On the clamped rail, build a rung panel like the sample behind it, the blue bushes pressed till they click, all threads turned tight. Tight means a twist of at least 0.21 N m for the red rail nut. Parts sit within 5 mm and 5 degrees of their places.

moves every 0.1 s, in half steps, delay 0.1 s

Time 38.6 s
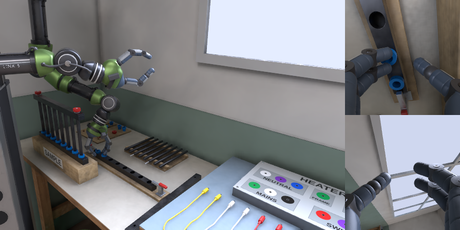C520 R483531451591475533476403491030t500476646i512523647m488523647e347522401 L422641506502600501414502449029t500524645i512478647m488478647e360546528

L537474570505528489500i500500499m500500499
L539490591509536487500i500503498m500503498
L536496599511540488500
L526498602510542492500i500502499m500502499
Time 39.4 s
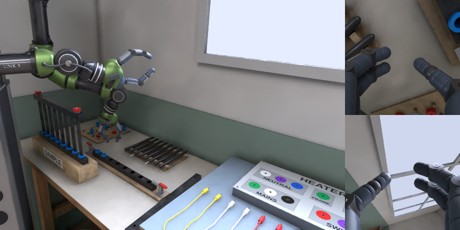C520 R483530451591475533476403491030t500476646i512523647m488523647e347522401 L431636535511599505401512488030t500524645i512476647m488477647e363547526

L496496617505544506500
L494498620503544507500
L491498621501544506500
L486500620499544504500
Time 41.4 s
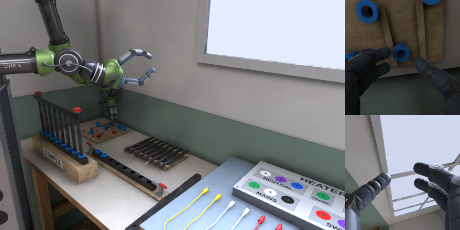C520 R483531451591475533476403491030t500476646i512523647m488523647e347522401 L410642620500600500444500583030t500524645i512477647m488477647e379545542

hold
hold
L497510498
L493522495
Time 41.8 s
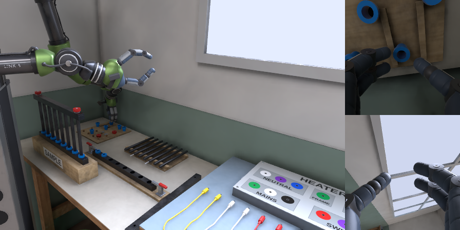C520 R483530451591475533476403491030t500476646i512523647m488523647e347522401 L410642620500600500444500583030t500524645i512477647m488477647e379545542

L493526495
L496524495
L498514499
L498506499
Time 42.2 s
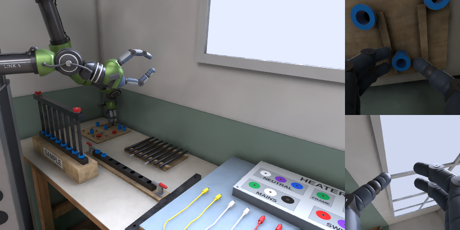C520 R483530451591475533476403491030t500476646i512523647m488523647e347522401 L410647619500600500444500583030t500524645i512477647m488477647e380545543

hold
hold
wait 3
Lt500492500i500509500m500509500
Lt500497499i500503499m500503499
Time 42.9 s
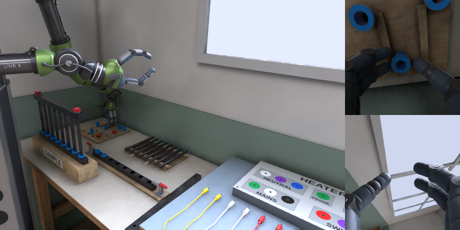C520 R483531451591475533476403491030t500476646i512523647m488523647e347522401 L409647619500600500444500583030t500523645i512477647m488477647e380545543

Lt500488496i500511497m500510497
Lt500495500i500506500m500506500
Lt500502501i500504500m500499500
Lt500495498i500504498m500506498
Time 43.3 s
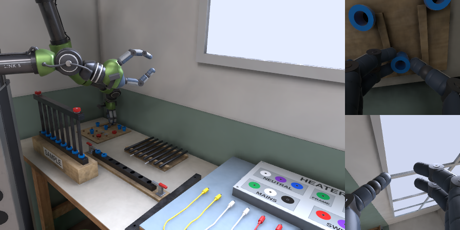C520 R483531451591475533476403491030t500476646i512523647m488523647e347522401 L409647619500600500444500583017t500518645i512484647m488482647e380545543

Lt500483492i500512495m500514494
Lt500476488i500515493m500518493
L501482498t500478489
L501450498t500479490i500517493m500519492
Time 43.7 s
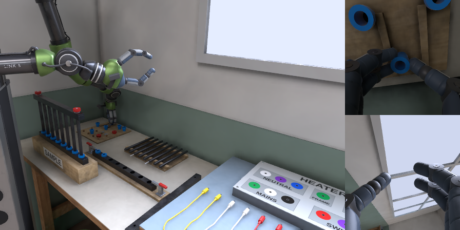C520 R483531451591475533476403491030t500476646i512523647m488523647e347522401 L409647619500600500444500583014t500515643i512485646m488483646e380545543

L519432487499496494500t500479490i500518492m500520491
L549436466498488486500i500519492m500521491
L576458444494480477500t500477488i500520491m500523490
L594484429492474473500
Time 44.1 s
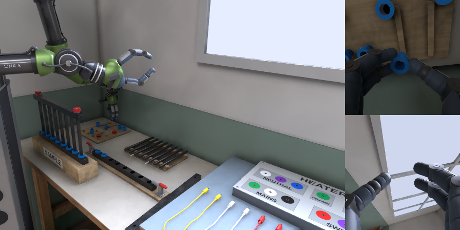C520 R483530451591475533476403491030t500476646i512523647m488523647e347522401 L415637615505600500441504581014t500515643i512485646m488483646e377546538

L598500420491472471500t500477489
L597506414488470472500
L590504410488468472500
L587502404484466474500
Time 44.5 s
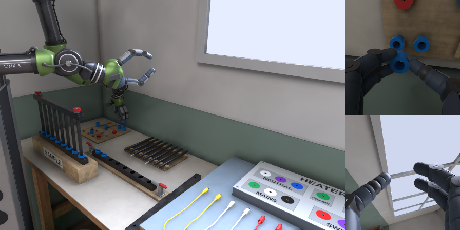C520 R483531451591475533476403491030t500476646i512523647m488523647e347522401 L433636601523597497429519568014t500515643i512485646m488483646e376546534

L580502397483466476500
L575500394481464479500
L567500388480464483500
L560500383479464485500
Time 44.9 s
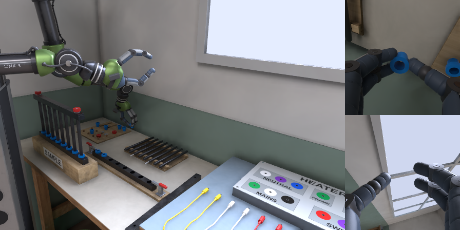C520 R483531451591475533476403491030t500476646i512523647m488523647e347522401 L448637583537593494420535549014t500515643i512485646m488483646e376546531

L549500378478462489500
L540498374477462494500
L526498372476462500500
L516500369475462504500
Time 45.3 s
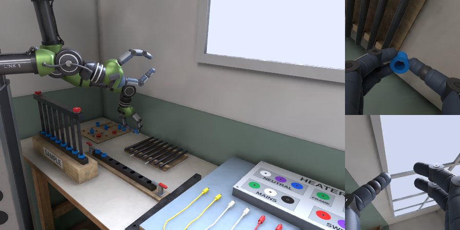C520 R483531451591475533476403491030t500476646i512523647m488523647e347522401 L457636561544590492414544524014t500515643i512485646m488483646e374547529

L503500370477462508500
L492498369476464513500
L476498371479466517500
L465498373482468522500
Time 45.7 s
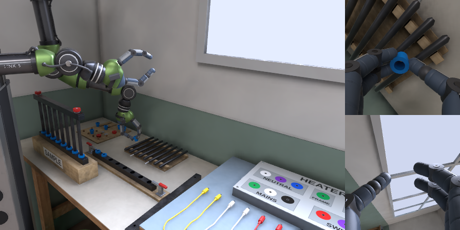C520 R483531451591475533476403491030t500476646i512523647m488523647e347522401 L457636537541591490409541497014t500515643i512485646m488483646e372547527

L451496378484470526500
L442494384487472530500
L431492390489476534500
L422492396492478536500
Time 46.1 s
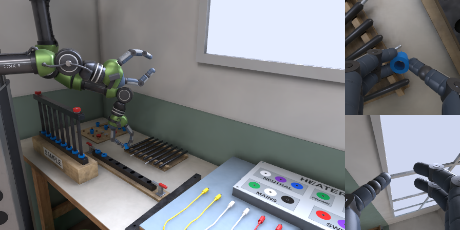C520 R483531451591475533476403491030t500476646i512523647m488523647e347522401 L448635515527596489406524477014t500515643i512485646m488483646e369547526

L428502415494482533500
L447524443497488522500
L470532469498494513500
L488524489
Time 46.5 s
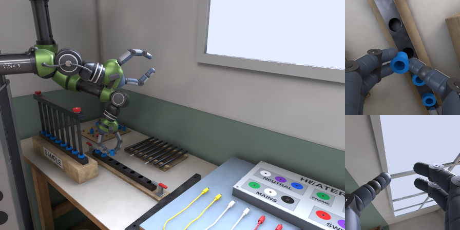C520 R483531450591475533476403491030t500476646i512523647m488523647e347522401 L436637501512599489406507467014t500515643i512485646m488483646e368547526

hold
hold
hold
L498500499
L496502499501500496500t500478490i500521490
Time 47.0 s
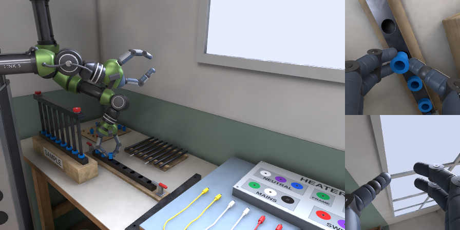C520 R483531451591475533476403491030t500476646i512523647m488523647e347522401 L436639501510599488406506467014t500515643i512485646m488483646e370547526

L494504498501498491500
L494506498
L497506498
L500506500501500498500
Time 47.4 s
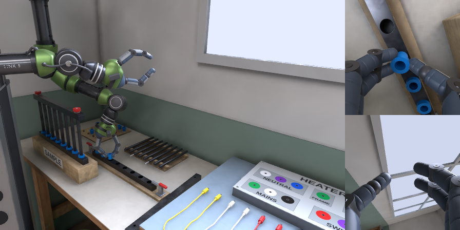C520 R483531451591475533476403491030t500476646i512523647m488523647e347522401 L435640500513598489406509466014t500515643i512486645m488484646e367547527

L499504502
L499502504
L497502505
L497502505
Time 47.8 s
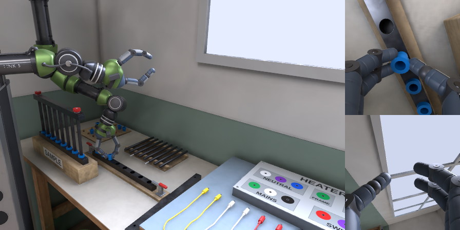C520 R483531451591475533476403491030t500476646i512523647m488523647e347522401 L435641500514598489406510466014t500515643i512486645m488484646e367547527

L498502503
L499502502504500501500
L501504498509500501500
L501506496514500505500
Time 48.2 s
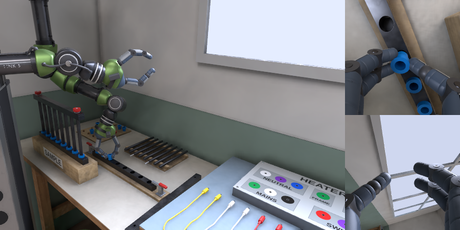C520 R483531451591475533476403491030t500476646i512523647m488523647e347522401 L435641501514598490406510466014t500515643i512486645m488484646e367547527

L500506493517500507500
L501506491518500505500
L502504494517500504500
L501502496
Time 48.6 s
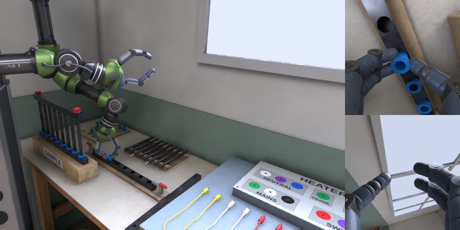C520 R483531451591475533476403491030t500476646i512523647m488523647e347522401 L435642500511599500406510467014t500515643i512486645m488484646e371547526

hold
L498500499502500501500
hold
hold
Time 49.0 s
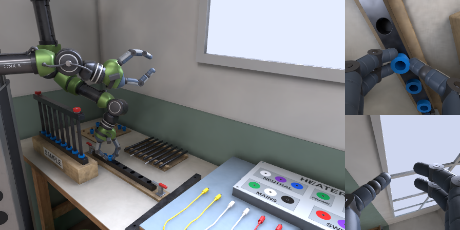C520 R483531451591475533476403491030t500476646i512523647m488523647e347522401 L435643500510599504406511468014t500515643i512486645m488484646e372547525

Lt500482493i500515494m500517493
Lt500494498i500505498m500506498
Lt500501500i500499500m500499500
Lt500502500i500498500m500498500
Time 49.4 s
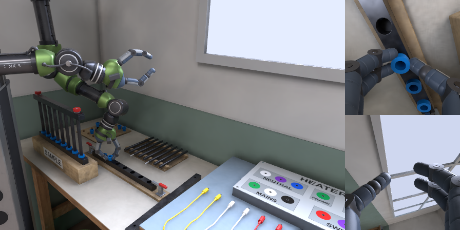C520 R483531451591475533476403491030t500476646i512523647m488523647e347522401 L435643500510599504406510468015t500516644i512485645m488483646e373547525

Lt500503500i500497500m500497500
hold
Li500498500
Lt500501500i500497500m500498500
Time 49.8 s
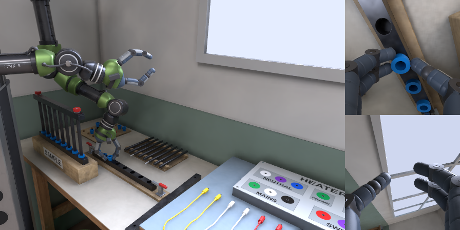C520 R483531451591475533476403491030t500476646i512523647m488523647e347522401 L435643500509599504406510468021t500519644i512482645m488480646e372547525

L499498502
L499492502
L499484502499500502500t500501500
L493482500497500505500t500502501i500498501m500499500
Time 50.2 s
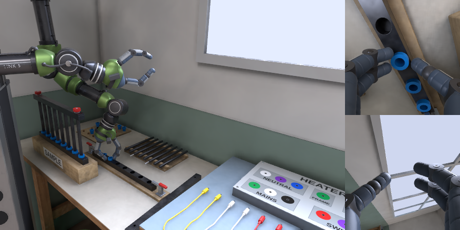C520 R483531451591475533476403491030t500476646i512523647m488523647e347522401 L435642500509599504406510468024t500520644i512480645m488478646e372547525

L485484497496500509500t500503501
L479490495494500513500i500498501
L477496494494500513500
L483504496495500511500
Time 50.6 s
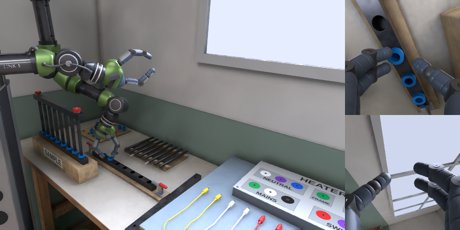C520 R483531451591475533476403491030t500476646i512523647m488523647e347522401 L433639499505600502406505468028t500523645i512478646m488478646e372547525

L487510498t500501500
L494514498
L497518500
L497520500
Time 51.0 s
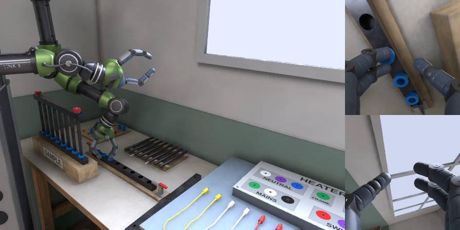C520 R483531451591475533476403491030t500476646i512523647m488523647e347522401 L430641499500600500405500467029t500524645i512478646m488478646e373547525

L496522499i500498501m500498501
L496522499i500497502m500497502
L496524499
Li500496503m500496503
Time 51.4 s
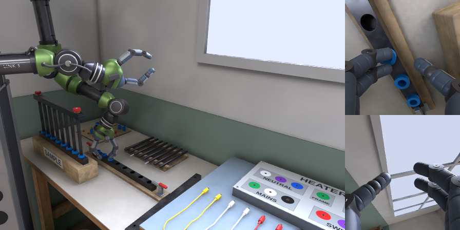C520 R483530451591475533476403491030t500476646i512523647m488523647e347522401 L431641499501600500406501467027t500524645i512479645m488479644e373547525

Li500495504m500495504
Li500494504m500494504
Li500493505m500493505
Li500492505m500492505
L493518500i500491505
